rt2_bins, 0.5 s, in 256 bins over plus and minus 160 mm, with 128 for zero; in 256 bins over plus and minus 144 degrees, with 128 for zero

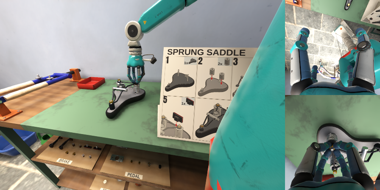R 473 -402 104, 0 1 -100, 41 91 1, 12, tips 0 -13 124, 11 0 121, 0 12 123, -13 0 123. L 419 -9 525, 0 0 -100, 0 -100 0, 126, tips 0 73 123, 73 0 123, 0 -73 123, -73 0 123. Base. Head -49 29. Camera 136 -68 277, 58 -66 -48, -75 -66 0

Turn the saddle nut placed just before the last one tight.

0 128 128 133 128 128 128 199 128 122 128 133 128 129 128 134 128 124 128 128 128 128 128 128 128 128 0 128 128 128 128 128 128 128 128 128 128 128 128 128 128 128 128 128
